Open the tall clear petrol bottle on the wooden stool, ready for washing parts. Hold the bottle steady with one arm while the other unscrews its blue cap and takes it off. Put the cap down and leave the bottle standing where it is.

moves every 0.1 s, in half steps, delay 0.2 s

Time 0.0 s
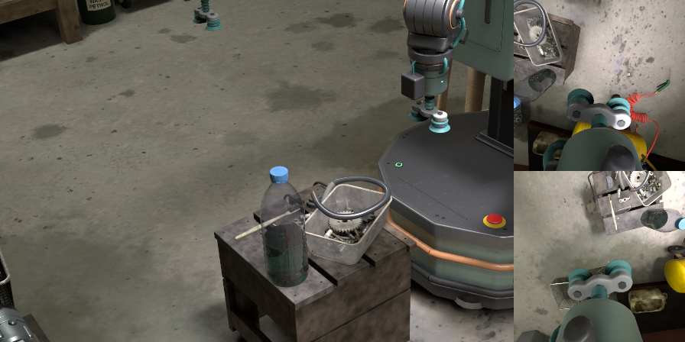C532 R464649625500600500555500417040e526582678 L556666545500600500555500417040e623580559

hold
R502506499497500499500 L496500500500504500500
R502514496494500497500 L488502503500512500500
R504530491486502492500 L472504504500528500500
R508550486476502486500 L454504508500544500500
R511570480467502482500 L437506511500560500500
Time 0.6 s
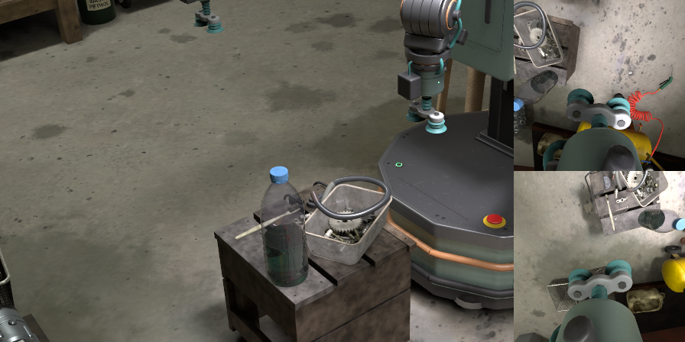C532 R465651625501600496555496417040e525582680 L554667546501600500549500413040e622580559

R516582475460504479500 L424508516500574500500
R517588469457504477500 L418510517500580500500
R519590468456504475500 L415510521498582501500
R519592468454504476500 L416510523499582503500
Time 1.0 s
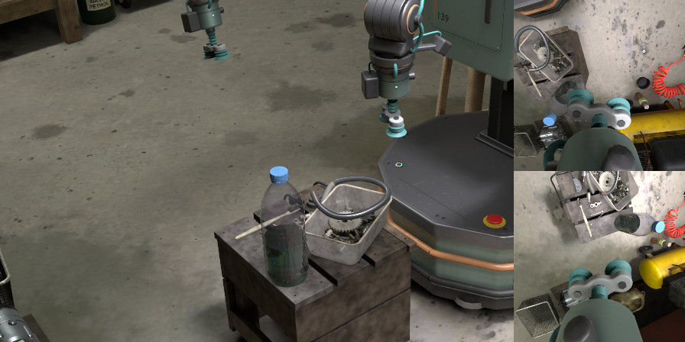C532 R468667620515595471550468420040e513588690 L539668549501600501502501400040e609581565

R519590468454506476500 L417512524501582502500
R518588467456504475500 L419512528500582500500
R520590466454504476500 L421514531498582501500
R520590463454504476500 L424514532499582503500
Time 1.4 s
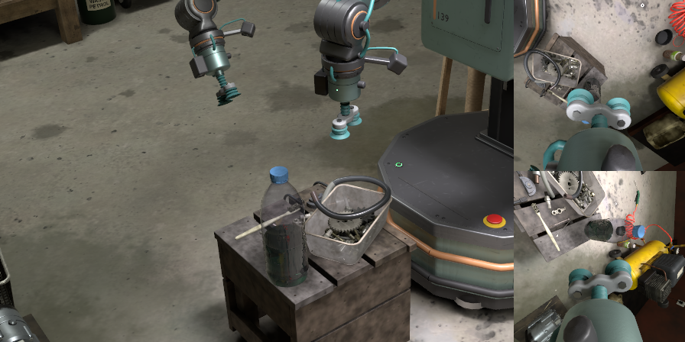C532 R472687612529576442538435435040e496605701 L521671554501600500443501418040e592585574

R521588460454504476500 L427514533501582502500
R521588460455504478500 L429516534501580502500
R522588458457504477500 L430518535501580502500
R522580458458504478500 L437518531498576501500
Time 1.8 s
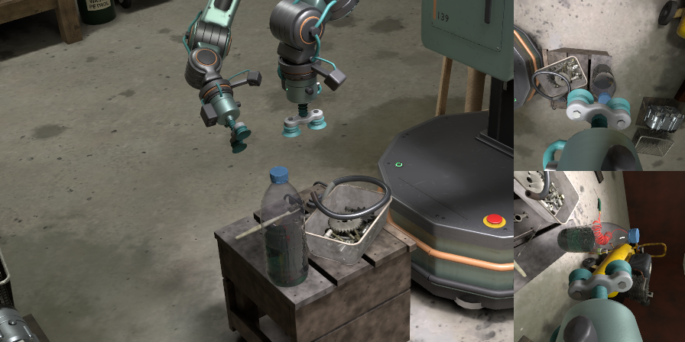C532 R477708603539542418521409464040e484641704 L502675562501600500403501475040e575595585

R521570460461504481500 L447520528498568501500
R520556466467504482500 L458518524501556502500
R515544470473504485500 L471516517501544502500
R512532477483504491500 L481512511501532502500
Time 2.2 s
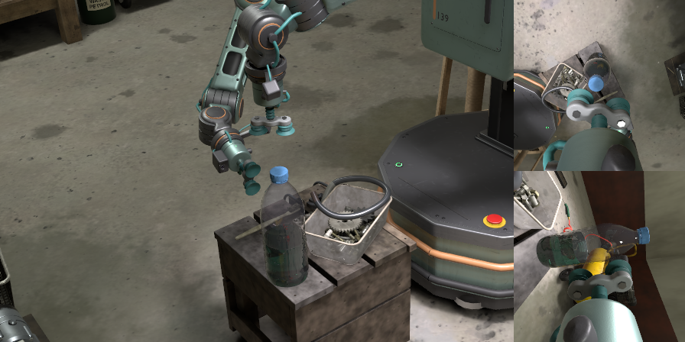C532 R481724594541511410505401490040e488674698 L490679569501600500404501527040e566604591

R508520486490502494500 L489508509500520500500
R505510493494500497500 L496504505500510500500
hold
hold
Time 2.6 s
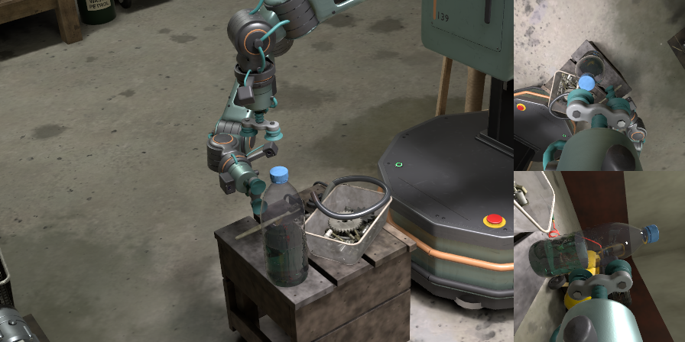C532 R483729591540500408500400499040e494686694 L487681571501600500410501543040e564608592

hold
L500502500
R502506496 L502514503
R507516492 L504532507
R513526483 L503552510
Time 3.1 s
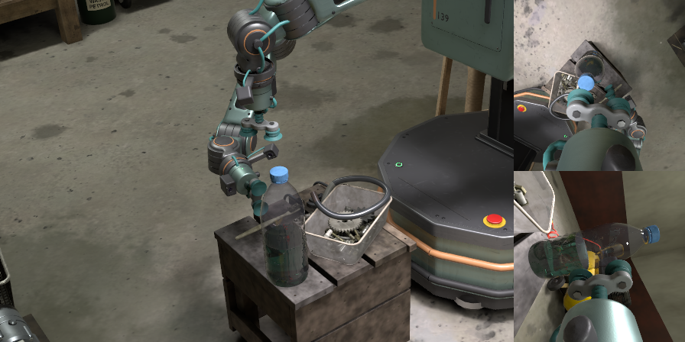C532 R483729591540500408500400500040e494686694 L487681571500600500410500543040e564608592

R519532473 L506564510
R521528467 L505562509
R518520467 L503552505
R515514470 L501534502
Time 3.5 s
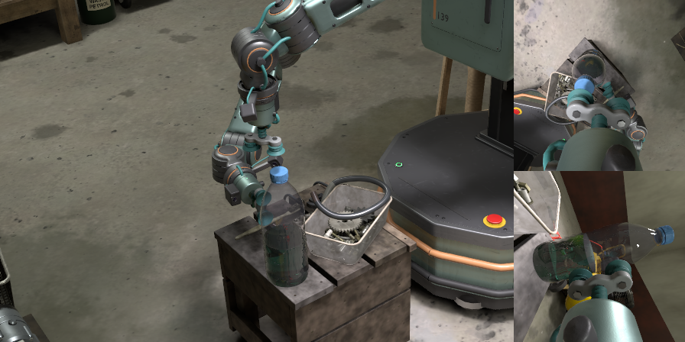C532 R485734587540500409500400500040e498691690 L488692573500600500410500543040e563611592

R512506477 L501522502500500500460
R507502484 L501512502499500503500
R506500490500502500460 L500510500
R503500494 L500508500502500503500
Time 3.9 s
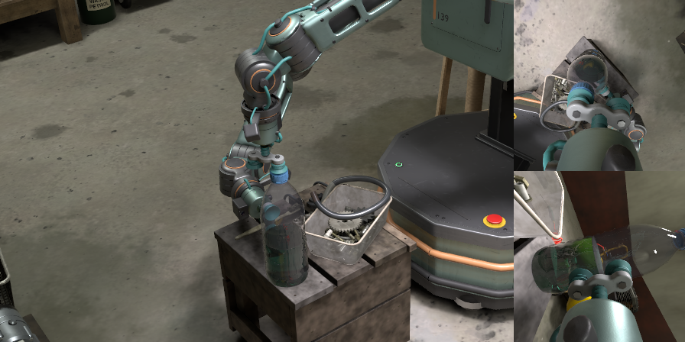C532 R489737580540500409500400500040e503696683 L488700574500600500410500543040e561614592

R501500495 L500508500
L500508500502500503500e504500486
hold
hold
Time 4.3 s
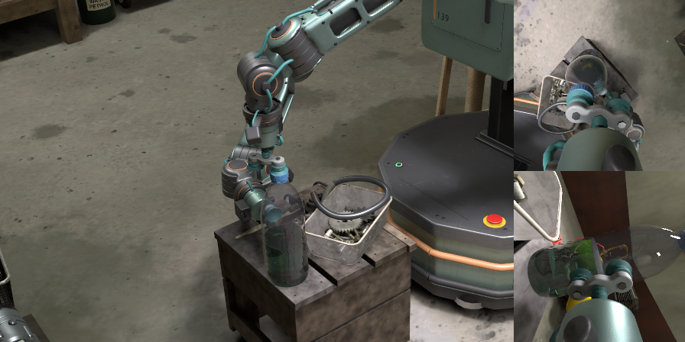C532 R490737579540500408500400500000e503696682 L488701574499600500410499543000e561615592

hold
hold
hold
L501518497504498507500
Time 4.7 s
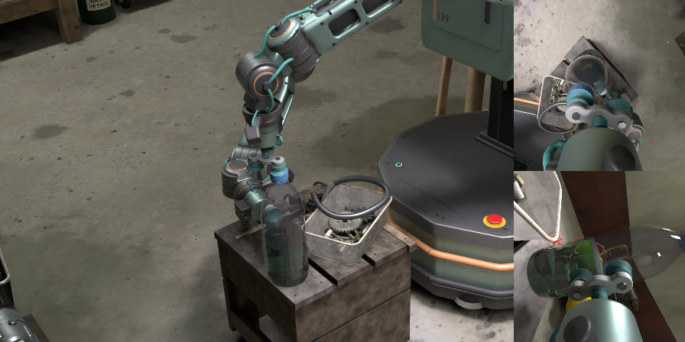C532 R490737579540500408500400500000e503696682 L488701574499600500410500543000e561615591

L501528497505492509500
L499530494505478509500
L499528491504460507500
R500500500500500500500 L499528487503440505500
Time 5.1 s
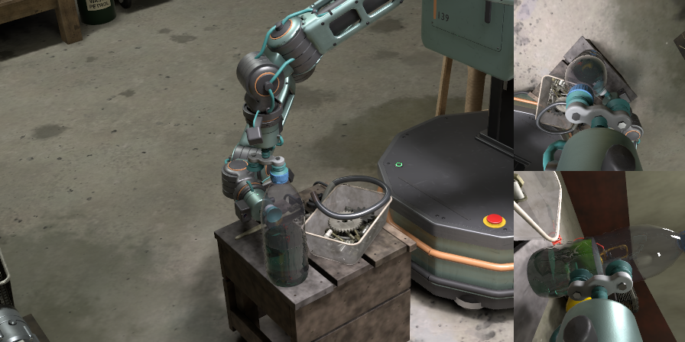C532 R490737579540500408500400500000e504696682 L488701574498600500409498541000e561615591

L500526484503424505500
L502520480503410505500
L506516478500402504500
L510510481500400504500
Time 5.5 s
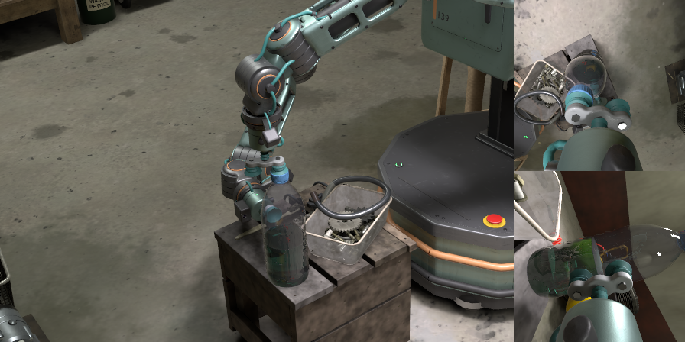C532 R490737579540500408500400500000e504696682 L488702571498600499400498502000e561616589

L513504483499398503500
L515502487499398503500
L516500488499400503500
L521500493498398501500e507506475
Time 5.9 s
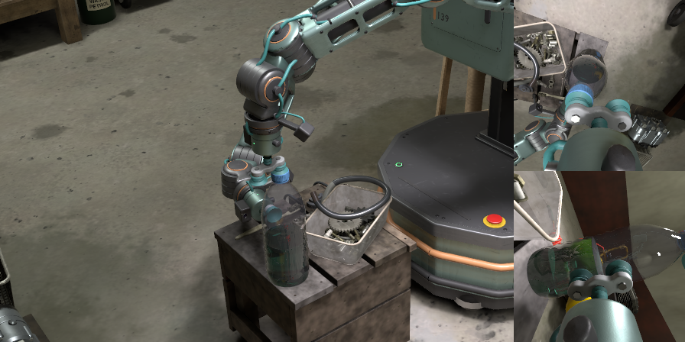C532 R490737579540500409500400500000e504696682 L490702567499600499432498426000e562618584

L520500495498398501500
L521500500497398502500
L521498504496400500500
L518498508497400499500
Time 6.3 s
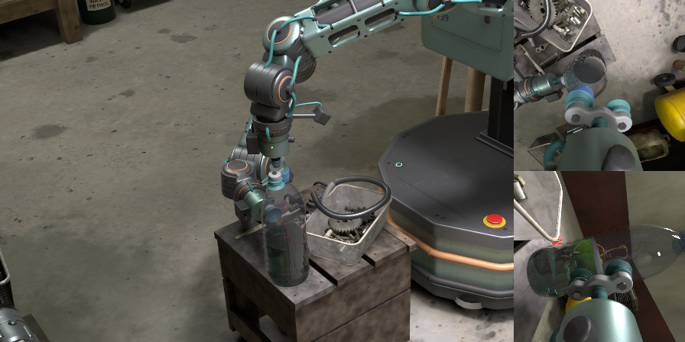C532 R490737579540500409500400500000e504696682 L493702565500600499493499400000e563619579

L518500511497400499500
L515498514497400499500
L513498518498400497500
L509498520498400497500
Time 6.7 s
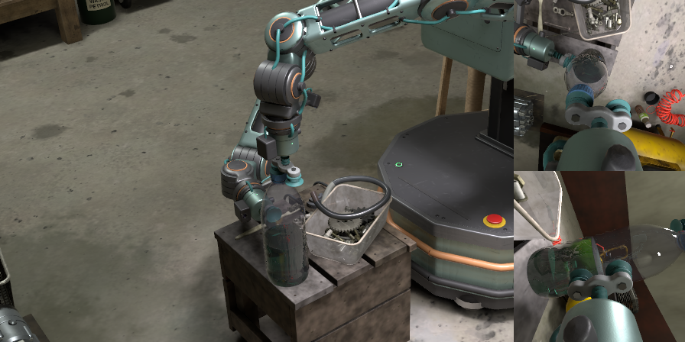C532 R490737579540500408500400500000e504696682 L498701566501600499564499423000e565620574

L506498519498400497500e497510502
L504498519501400497500e495502507
L500498521501398497500e492498514
L496498521501400497500e490502515
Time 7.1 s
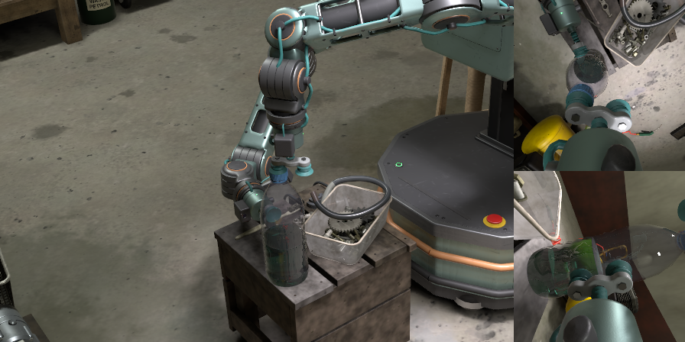C532 R489737579540500408500400500000e504696682 L499701571501600500600499497000e566623571

L492498518501400497500e488504519
L488498516502400496500e485508522
L486498512503400498500e486510520
L483500510503400498500e487510521
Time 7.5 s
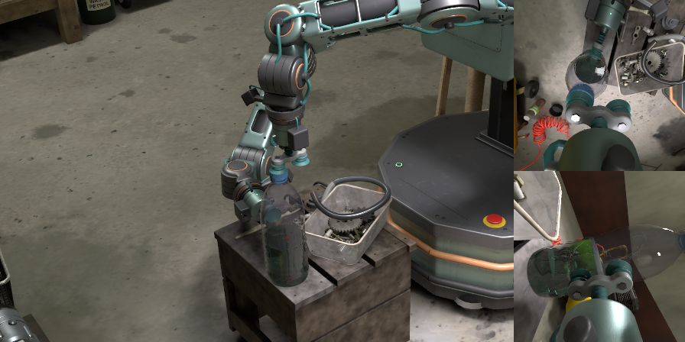C532 R489737579540499408499400500000e504696682 L498701575501600501580499560000e565622572

L483500507504402500500e486512520
L483500503504412500500e490512515
L486500499505424501530e491510512
L490500499505444501500e494510506
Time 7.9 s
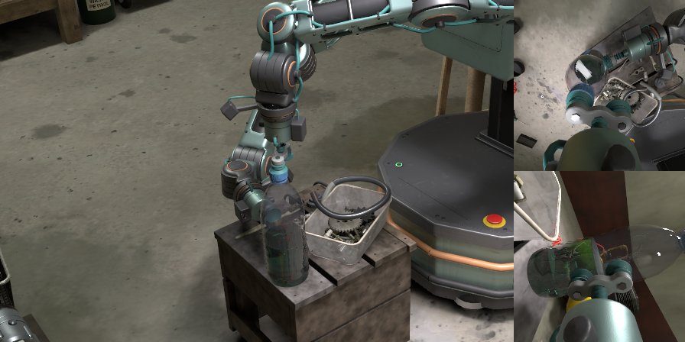C532 R490737579540500408499400500000e504696682 L494701577500600500509500600000e562625578

L495498499504464500500
L497496499504482500500
L500496500500496500500
L500492500e501486506
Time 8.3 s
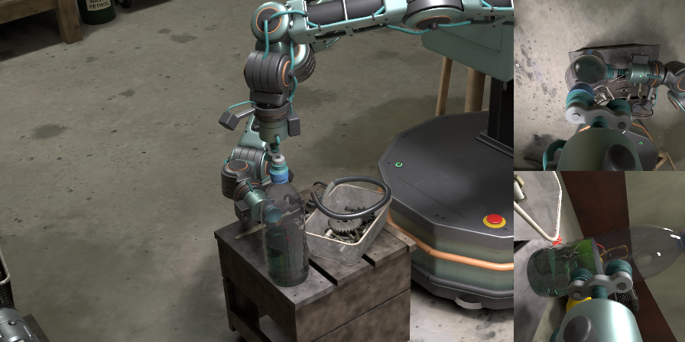C532 R490737579540500408500400500000e503696682 L492700577500600501471499596040e561626580

L500488500499504498500e503480510
L505484501499524498500e508476502
L512484500500550500500e513472490
L515490498500576500500
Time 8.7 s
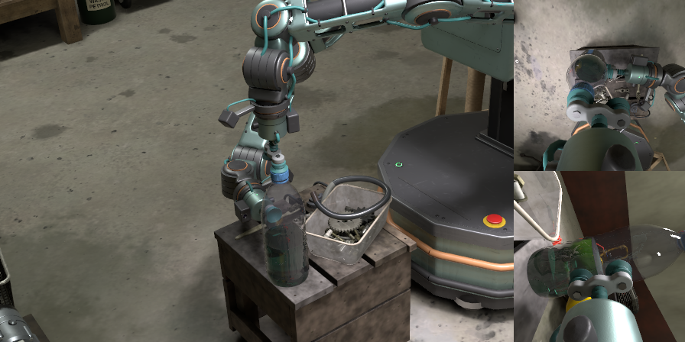C532 R490737579540500408500400500000e504696682 L492699577500600500472500596040e561624582

L520498498500596500500
L520498495500604500500
L519498489500604500500
L517500486500604500500
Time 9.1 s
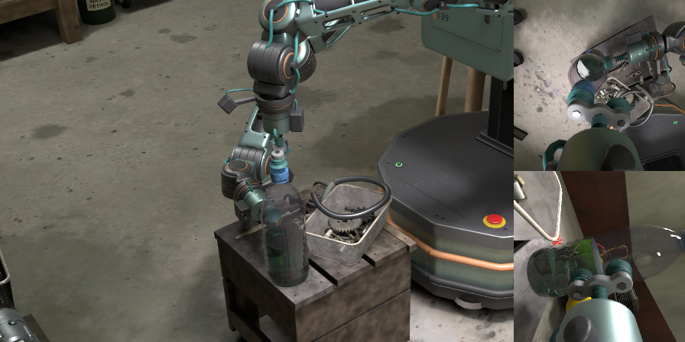C532 R490737579540500408500400500000e504696682 L496697577500600500535500594040e565615579

L515500482500604500500
L510500481500604500500
L505500481500604500500
L502500480500604500500
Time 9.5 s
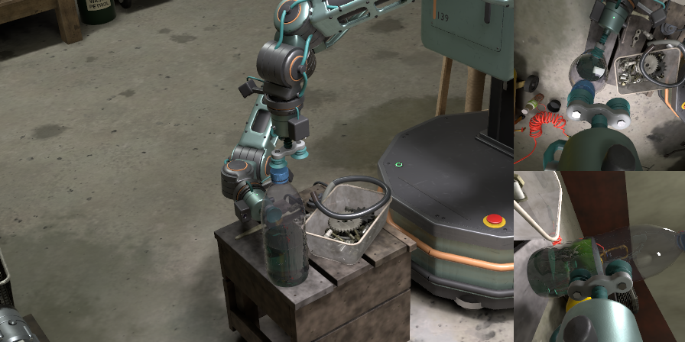C532 R490737579540500408500400500000e504696682 L499697573500600500592500540040e568609579

L499498478500604500500
L493498479499604498500
L489500481500602500500
L489500485500588500500
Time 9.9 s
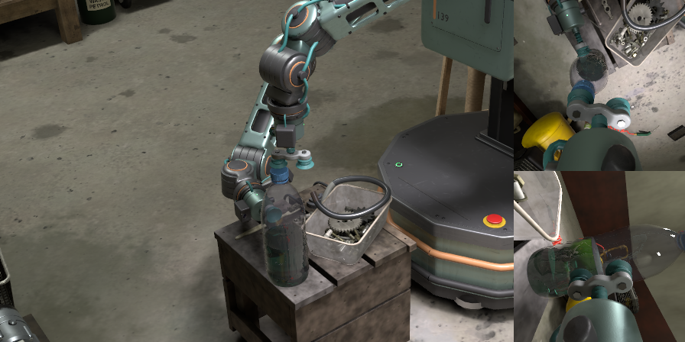C532 R490737579540500408500400500000e504696682 L500697569500600500596500472040e569607581

L491500489500570500500
L493500495500548500500
L496500498500528500500
L499498498500512500500
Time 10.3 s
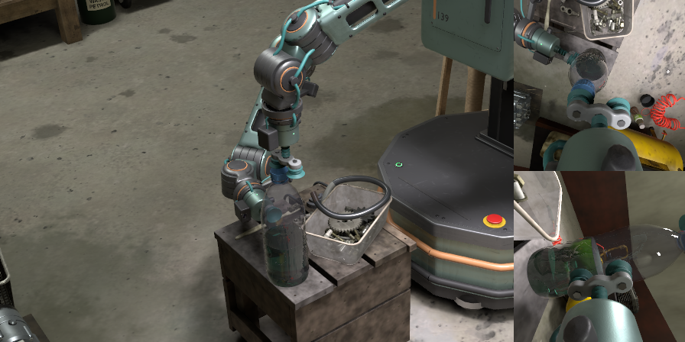C532 R490737579540500408500400500000e504696682 L497697566500600500554500416040e567607584

hold
L500500500
hold
L500502500
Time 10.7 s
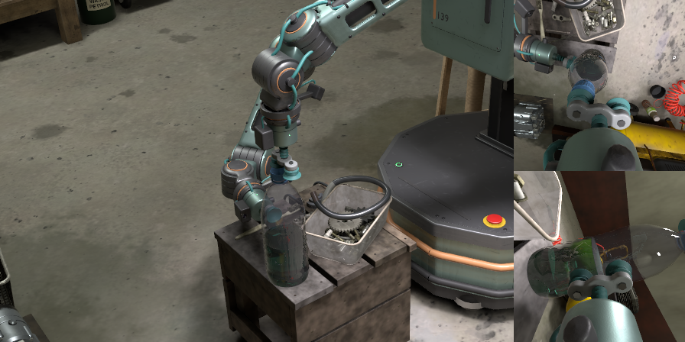C532 R490737579540500408500400500000e504696682 L497697566500600500546500411040e567607585

L500510500
L502518499500500500460
L502518499498500501500
L500512500497500499500
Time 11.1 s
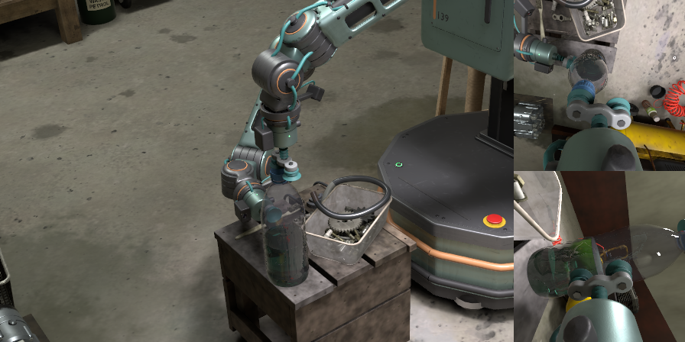C532 R490737579540500408500400500000e504696682 L497698566500600500546500411040e566609585

L500506500496498498500
L500506500496496498500
L503506501497486499500
L505504504496470498500
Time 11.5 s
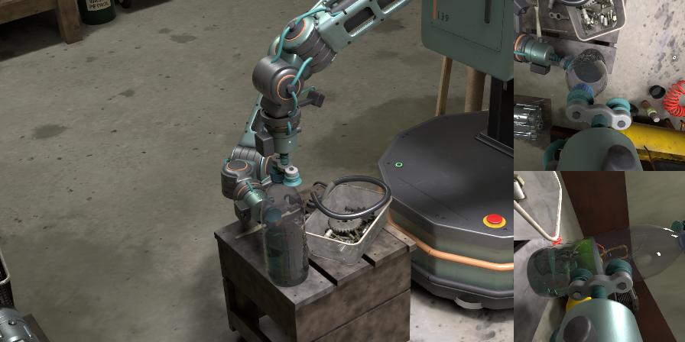C532 R490737579540500408500400500000e504696682 L497700566501600499547499412000e566609585

L508504507496446498500
L511504512498424497500
L512504514497412495500
L509502516497408495500
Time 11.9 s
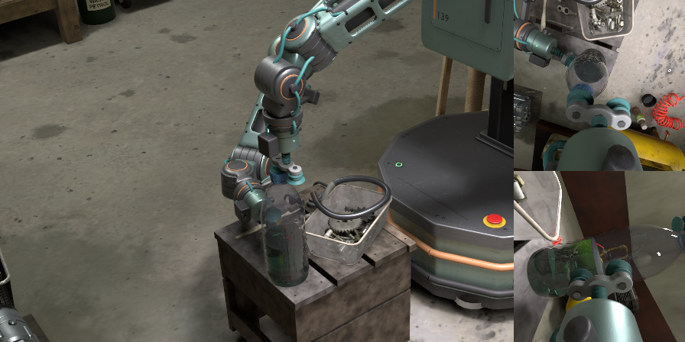C532 R489737579540500408500400500000e504696682 L498700566500600500566500425000e567609583

L505502518500406496500
L504502519500406496500
L501502518500406496500
L498502520501406495500
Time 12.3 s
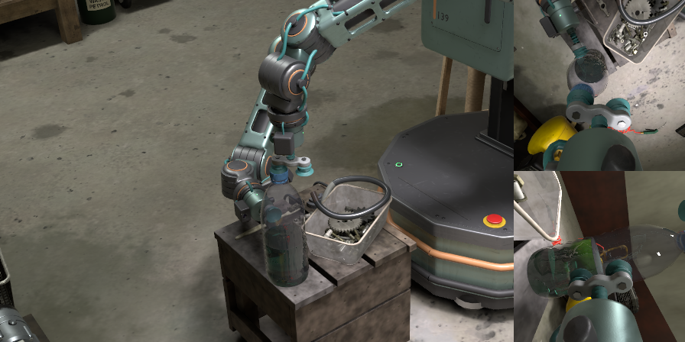C532 R489737579540500408499400500000e504696682 L500700570500600500600500491000e568610579

L494502517502406496500
L490500515502406496500
L489500513505406497500
L485500511505406497500
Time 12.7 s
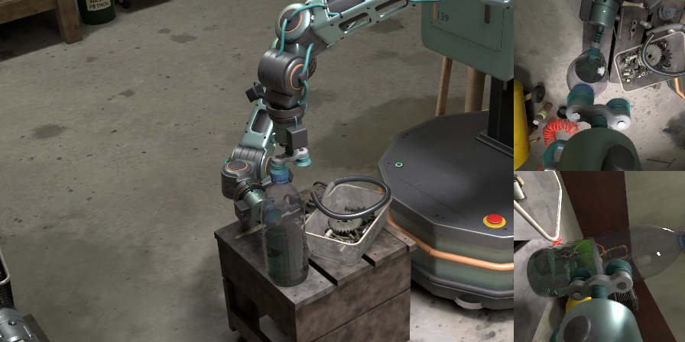C532 R490737579540500408500400500000e504696682 L499700574500600500586500550000e567612578

L483496507505408497500
L483494507504410500500
L483492503505416501500
L487490501505426501500
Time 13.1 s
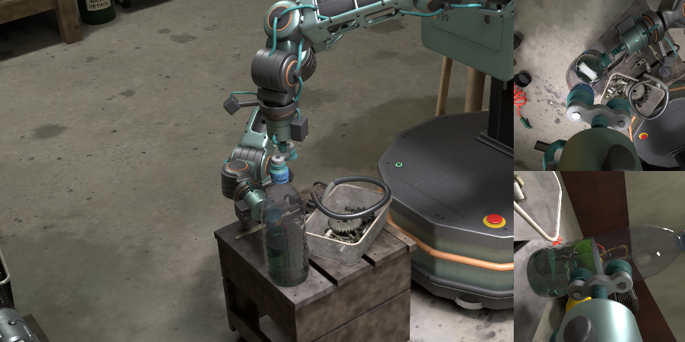C532 R490737579540500408499400500000e504696682 L495700577501600501525499597000e563620579

L491496501504444500500
L495500499507464500500
L497500499510484501500
hold
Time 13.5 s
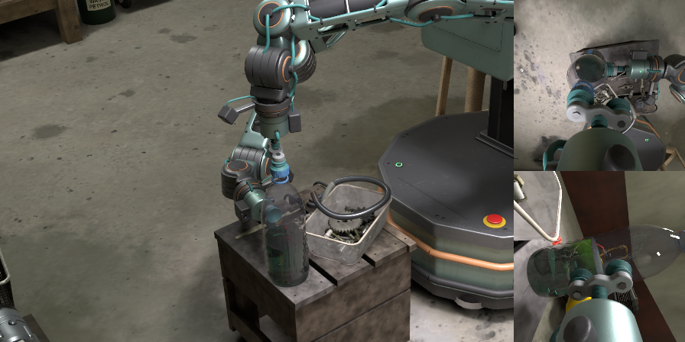C532 R490737579540500408500400500000e504696682 L493699577500600500479500598000e561623580

L500500500506500503500
hold
L500500500508500502500
hold
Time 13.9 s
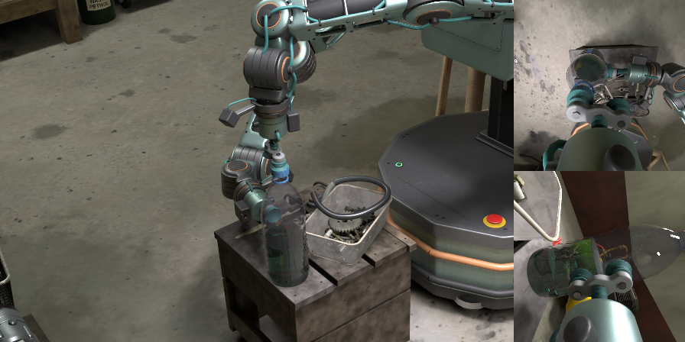C532 R490737579540500408500400500000e504696682 L492699577499600502471498596000e561624580

hold
L503480501
R500500500500500500530 L514462504505504501500
L544464512505522501500e539444459
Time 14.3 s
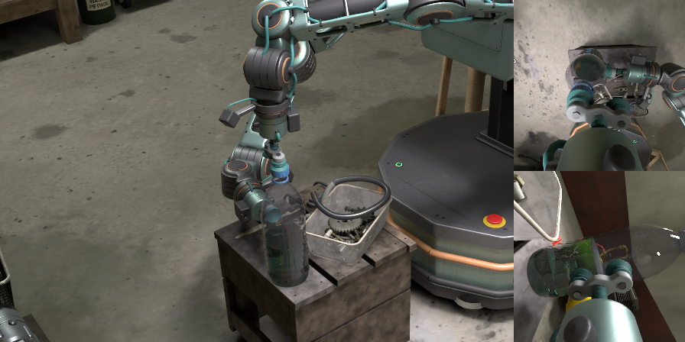C532 R490737579540500408500400500000e504696682 L492698577500600503471497596000e562623580

L575480519505542501500e559436434
L601502523506560503500e571452415
L615522524502574499500e572472417
L620538524502578496500e563486429
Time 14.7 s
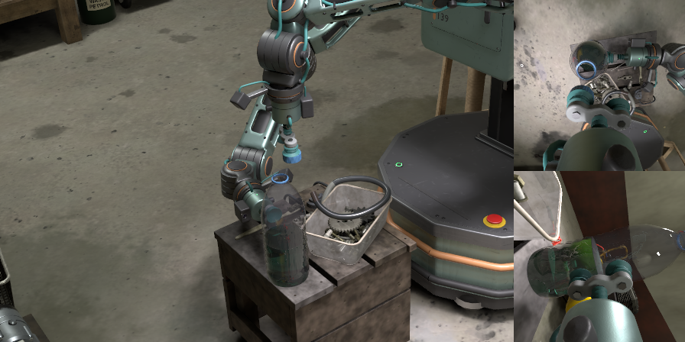C532 R490737579540500409500400500040e504696682 L504692580500600501493499600000e573611568

R498500501 L615550524505578497500
R498500504 L609558521507578496500
R497502506 L606564515506580494500
R495500512 L595574512506580494500
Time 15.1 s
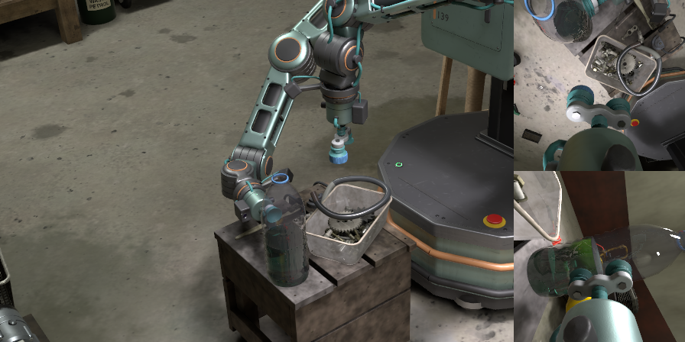C532 R489737579540500408500400500040e504696682 L529701585500600499550501587000e585608556

R492500518 L587582510504578495500
R486500531 L573590507503576494500
R480500549 L559596506503578494500e482560485
R472500564 L539604503501578495500
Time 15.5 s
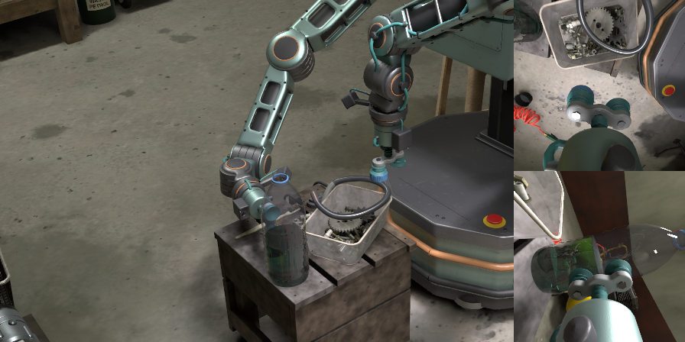C532 R488737582540500408500400500040e502695686 L550718587500600500590500543000e587614550

R468500573500500500500 L522606499501574495500
R469500571 L507600500500552493500
R473500562 L495592503499530494500
R483500542 L490574506
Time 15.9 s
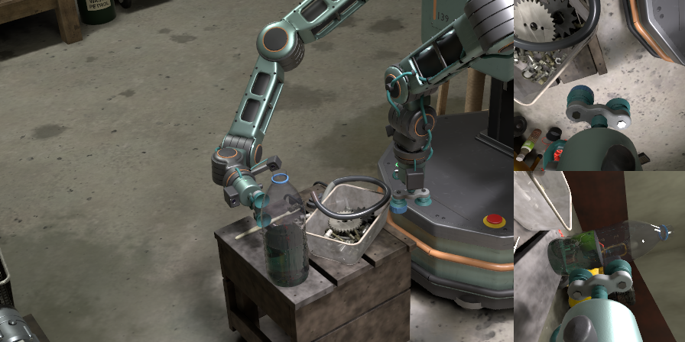C532 R482737597540500408500400500040e496693698 L557741588501600500599499489000e581630549

R489500525 L490556506500504496500
R494498510 L491536505
L495522503
L498516501
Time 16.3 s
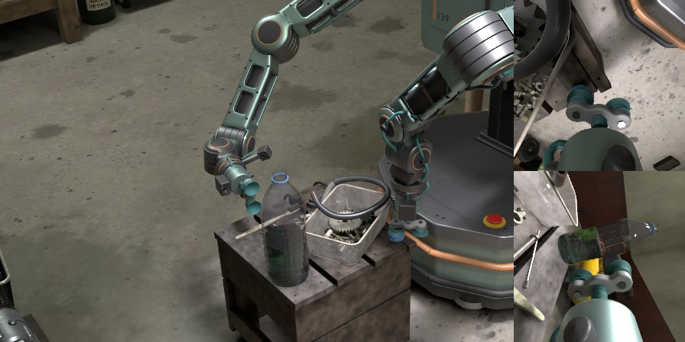C532 R478737605540500408500400500040e495692702 L555756589501600500598500480000e576641552

L501516502
L500510500
hold
hold
